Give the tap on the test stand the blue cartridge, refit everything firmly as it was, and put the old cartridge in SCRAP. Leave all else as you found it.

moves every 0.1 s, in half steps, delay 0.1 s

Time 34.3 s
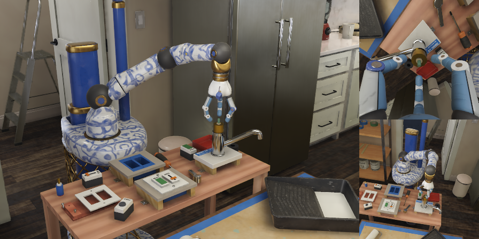C521 R542643626500600500420500560055t500464646i531518646m469518646e492599688

R500534500t500504500i496498500m504498500
R500520500t500504500i496498500m504498500
Rt500504500i496498500m504498500
Rt500504500i496498500m504498500
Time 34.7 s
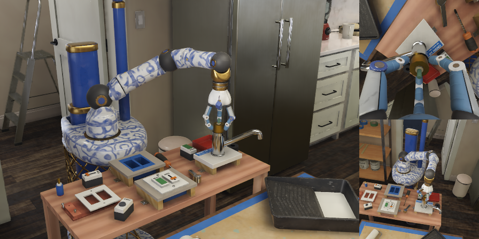C521 R542650626500600500420500560045t500469646i526515646m474515646e493601690

Rt500504500i496497500m504498500
Rt500504500i496497500m504498500
Rt500504500i500499500m504498500
Rt500505499i492495497m508495497
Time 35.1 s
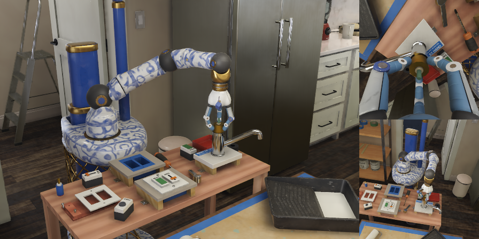C521 R542650626500600500420500560036t500474646i523513647m478513647e493601690

Rt500518492i476486487m523487487
Rt500523489i469483481m529483482
Rt500522489i471483482
hold
Rm527484483
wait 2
R500498500500486500500
R500498500500464500500
R500498500502432499500
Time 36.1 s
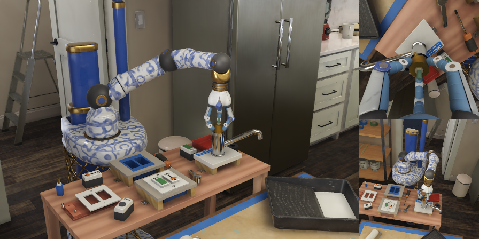C521 R542650626500600500416500554033t500475646i521513646m479512646e492600689

R500498500502404499500e493486497
R500498500501390497500t500523488i470482480m529483481
R500498500501386497500t500526486i467480476m533482477
R500498500502386499500t500528484i464478472m536480473
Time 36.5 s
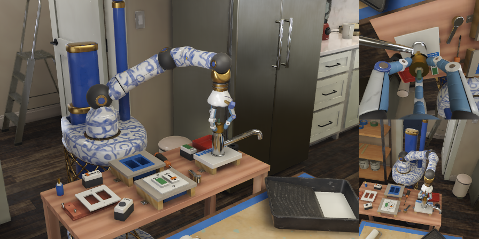C521 R542650626500600500401500488033t500475645i521513646m479512646e491596689

R500498500500386500500t500530483i463478471m537479471
R498498501501386497500
R498498501501386497500
R498498501502386499500
